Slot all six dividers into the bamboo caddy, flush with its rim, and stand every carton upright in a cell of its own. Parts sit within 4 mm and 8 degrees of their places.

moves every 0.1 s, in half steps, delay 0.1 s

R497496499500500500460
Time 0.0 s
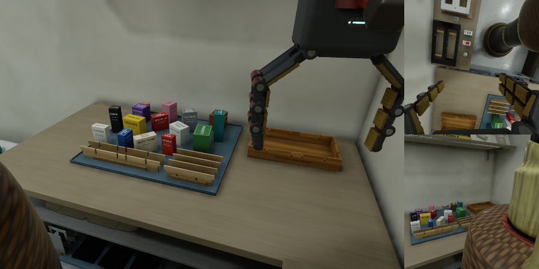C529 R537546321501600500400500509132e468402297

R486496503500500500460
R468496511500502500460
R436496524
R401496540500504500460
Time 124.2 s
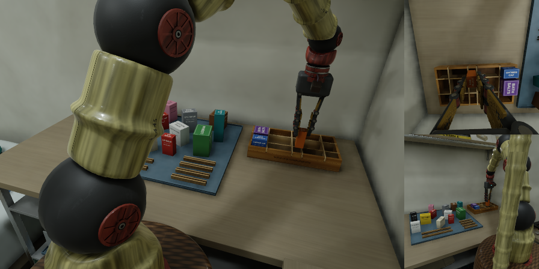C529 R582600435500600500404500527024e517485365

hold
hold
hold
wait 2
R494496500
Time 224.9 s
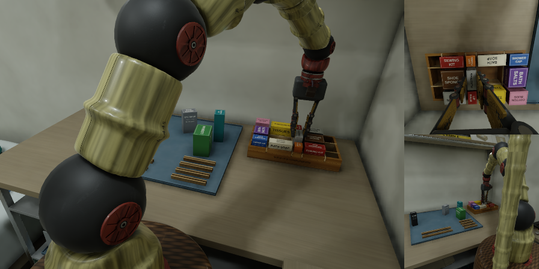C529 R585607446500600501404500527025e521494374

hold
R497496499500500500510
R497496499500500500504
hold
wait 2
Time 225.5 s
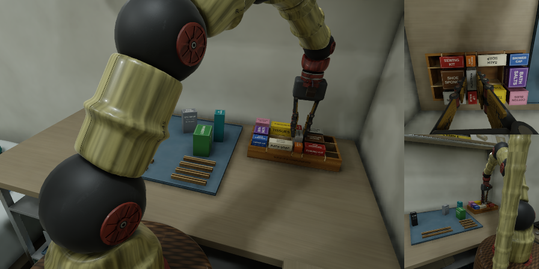C529 R585607447500600501404500527033e521494374

hold
hold
hold
hold
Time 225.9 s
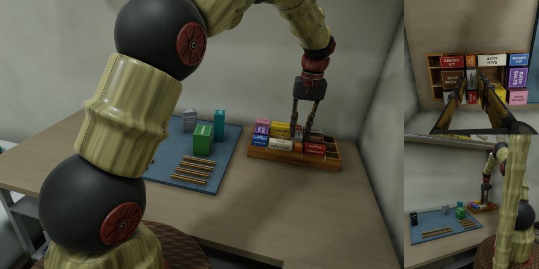C529 R585607447500600501404500527029e521494374

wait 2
R497476499
R491456499
R466450499
R434462497500498500538
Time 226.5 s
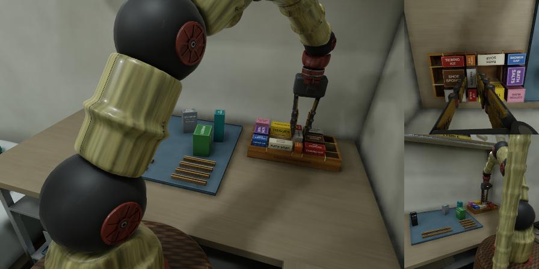C529 R584601447500600501404500527029e519490372

R398476498500496500500
R377488497500496500500
R364496497498494501500
R365498499498494501500
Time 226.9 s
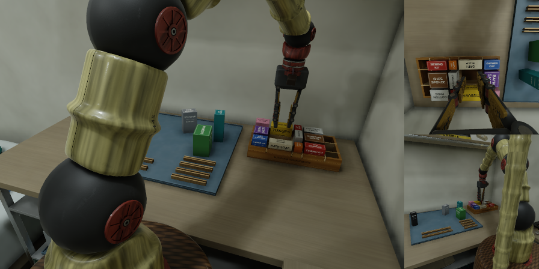C529 R562598447501600501403500524034e505481368

R365498499501494502500
R364498497501496502500
R364496497501496502500
R365496499499494503500
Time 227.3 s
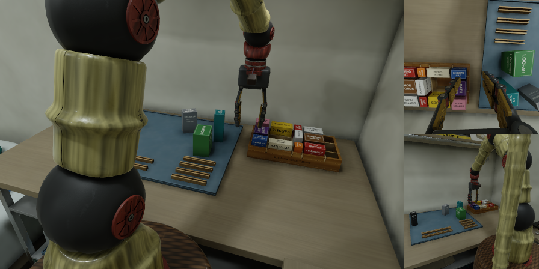C529 R530598446501600501402501520067e491474364

R369496500499494503500
R379496498
R406498498501496502500
R439496500
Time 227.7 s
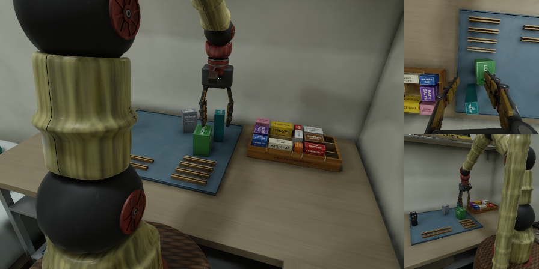C529 R505598446501600501401501517067e481471362

R470496499
hold
hold
hold
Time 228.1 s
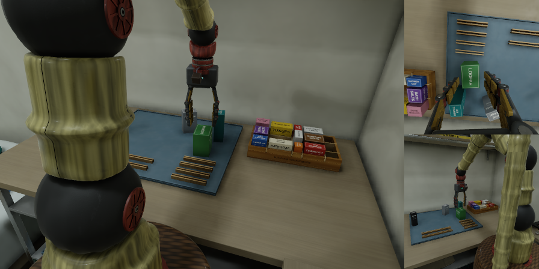C529 R502598447500600501401500516067e479471361

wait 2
R499498498
hold
R501498497
R503498497
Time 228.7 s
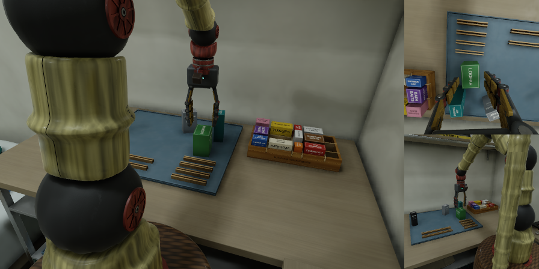C529 R502598447500600501401500516067e479471361

hold
hold
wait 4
R502510499
R504524499
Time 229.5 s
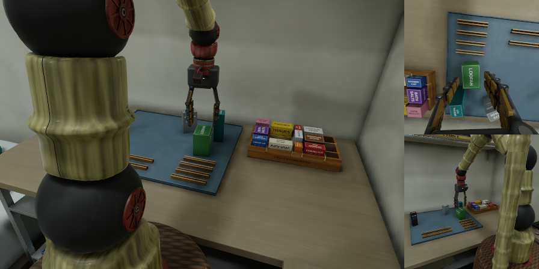C529 R502599447500600501401500516067e480471362

R503530497
R501526497
R499516496
R499506498
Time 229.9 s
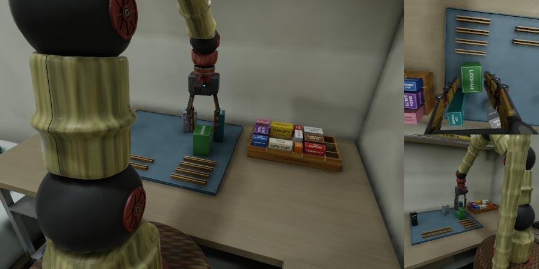C529 R502605447500600501401500516067e480473364

hold
R501498497500500500485
hold
hold
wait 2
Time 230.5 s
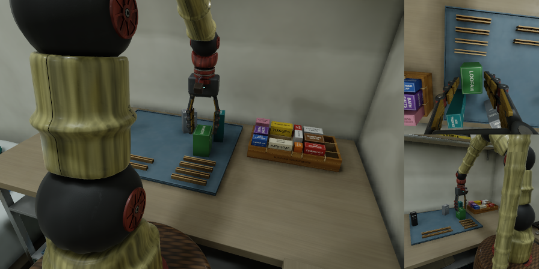C529 R502605447500600501401500516057e480474365

hold
hold
hold
R499498498500500500497
R499498498500500500497
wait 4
R499474498
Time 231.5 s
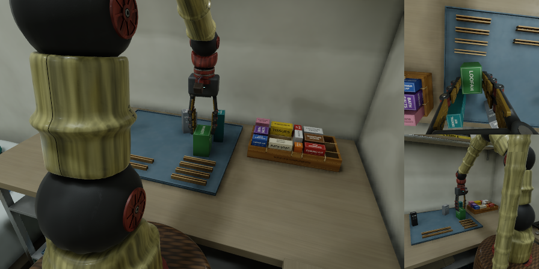C529 R502605447500600501401500516054e480474365

R503448497500502500500
R518416490500510500500
R537404479500524500500
R569406473500546500500
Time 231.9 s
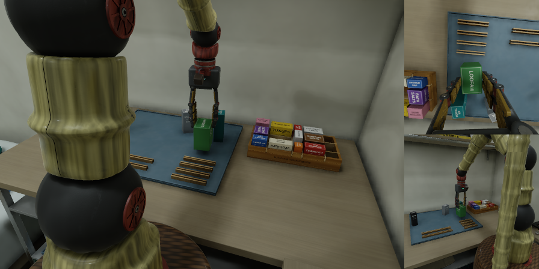C529 R505594445500600501402500521054e480468357

R595426470500566500500
R612458481500576500500
R616484495498580501500
R615498510498580501500
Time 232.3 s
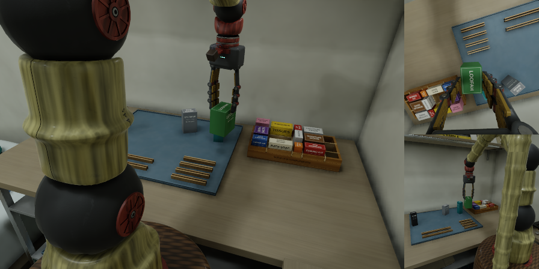C529 R524581441500600501423499564054e487467355

R612498519499580498500
R612498526499580498500
R611496528499578498500
R609498529499578498500
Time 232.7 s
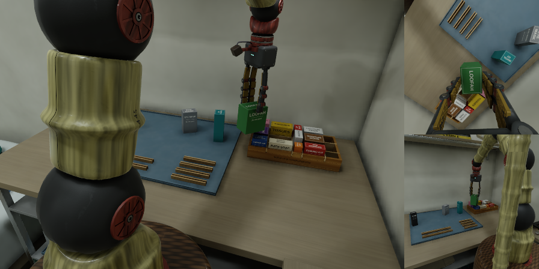C529 R548581445499600500471499596054e499474363

R603498524501574497500
R585498516501562497500
R562496509501546497500
R533498504501526497500
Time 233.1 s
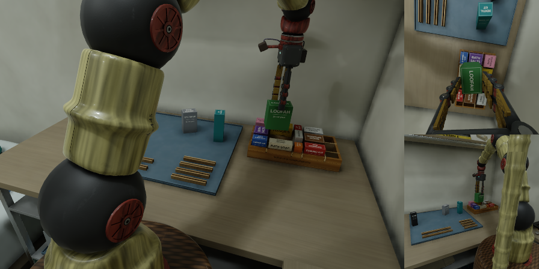C529 R570581450499600501523500597054e510482369

R511498501501510497500
R499504498
R497508499
R497508499499500498500
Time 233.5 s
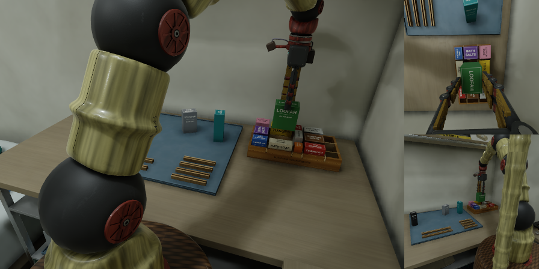C529 R571582450500600501527499596054e511483370

hold
hold
hold
hold
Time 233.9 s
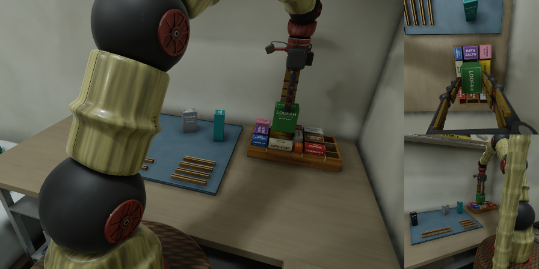C529 R571583450500600501527499596054e510483370

hold
hold
R497494497
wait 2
R497496499
hold
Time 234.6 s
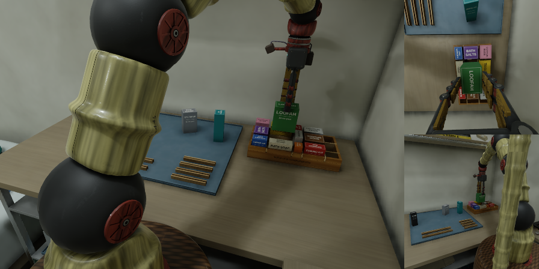C529 R571583450500600501527499596054e510482370

hold
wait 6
R495500497
R493504498
R495516497
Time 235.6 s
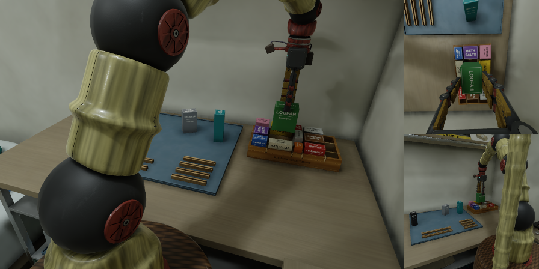C529 R571584450500600501527499596054e510483370

R497528497
R497540497
R497542499
R497544499
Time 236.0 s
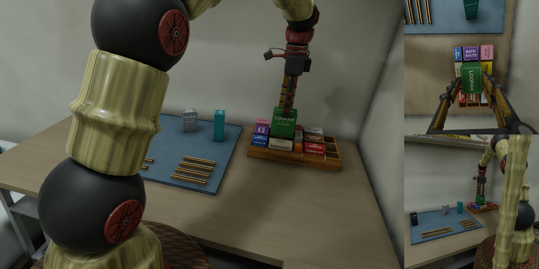C529 R571591450500600500527500596054e511485371

R497542499
R497542497
R497540497
R499534496
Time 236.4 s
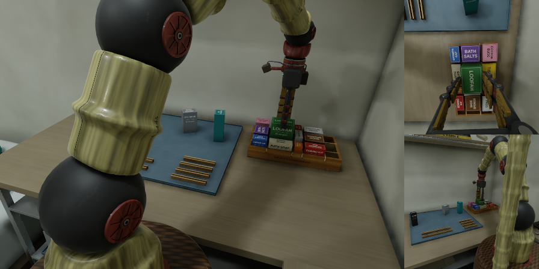C529 R571600450500600500527500596054e513488374

R499522498
R497510499
hold
hold
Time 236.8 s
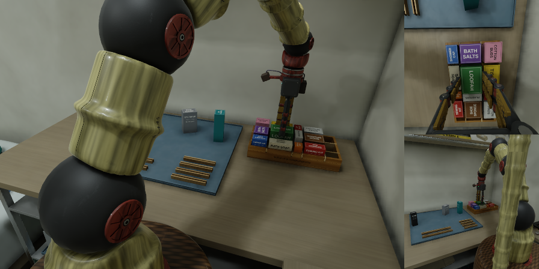C529 R571605450501600501527499596054e514490374

hold
R499496498500500500505
hold
hold
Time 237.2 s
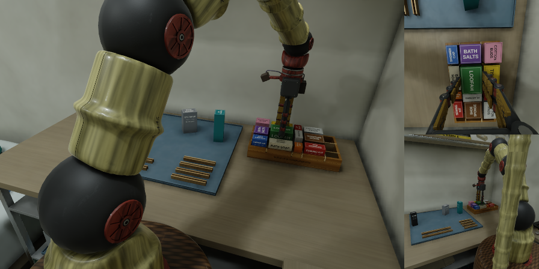C529 R571605450500600500527499596054e514490374

hold
hold
hold
hold
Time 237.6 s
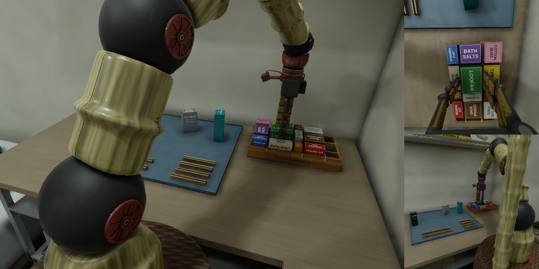C529 R571605450500600500527499596059e514490374

hold
R497474497
R491450499
R466430505500498500500
R434432510500498500483
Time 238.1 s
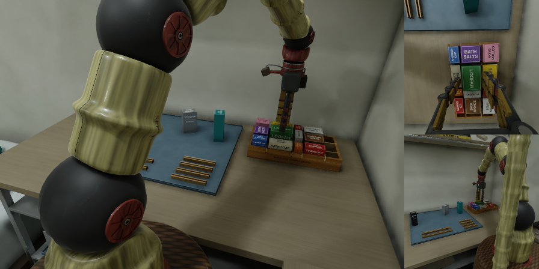C529 R568597451500600501527499596059e511486372

R401452519500496500500
R377478522500496500500
R367494524498496501500
R365496524501494502500
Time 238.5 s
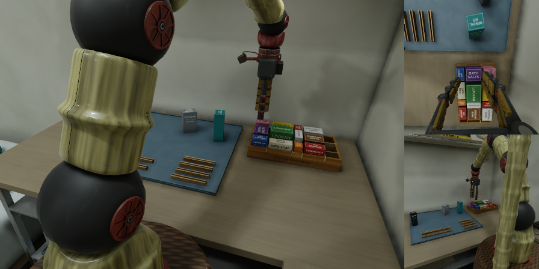C529 R545591456501600500524499597057e498479371

R364498523501494502500
R364496523501496502500
R365494524501496502500
R365496524501494502500
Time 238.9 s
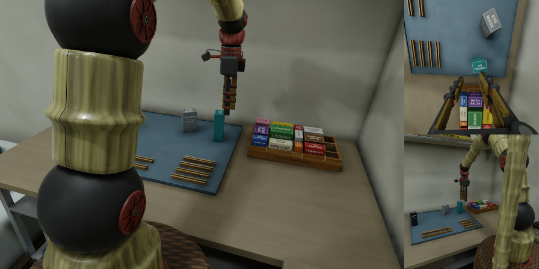C529 R516591461501600501521499598042e486476371

R365498524501494502500
R367498524
R367498524501496502500
R367498524501494502500
